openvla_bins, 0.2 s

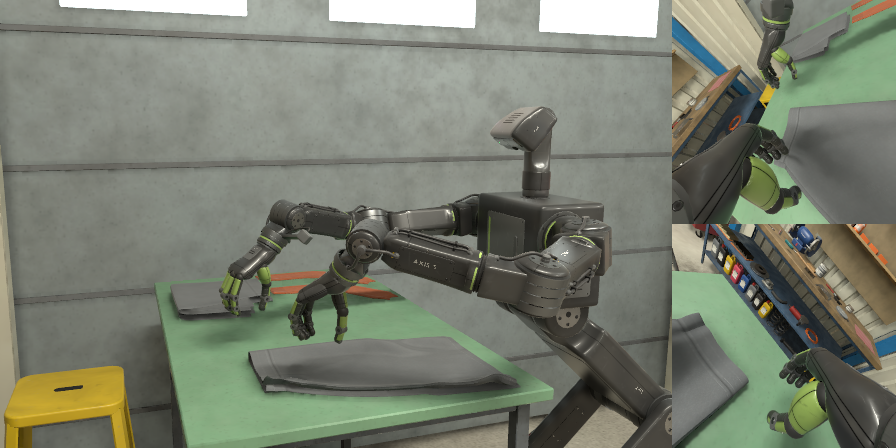R -192 185 1401, -4 98 20, -81 9 -58, 48, tips 15 15 124, 21 78 125, 4 78 125, -13 79 121, -28 81 110. L -24 209 1208, 2 98 20, 86 9 -49, 48, tips 15 -16 124, 21 -78 125, 4 -79 125, -12 -79 122, -28 -81 109. Base. Camera 1329, 0 -99 -16

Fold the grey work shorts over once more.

131 134 123 122 135 124 127 128 128 128 128 128 128 128 128 128 128 128 128 128 128 128 115 131 126 130 102 122 127 128 128 128 128 128 128 128 128 128 128 128 128 128 128 128 128 128 128
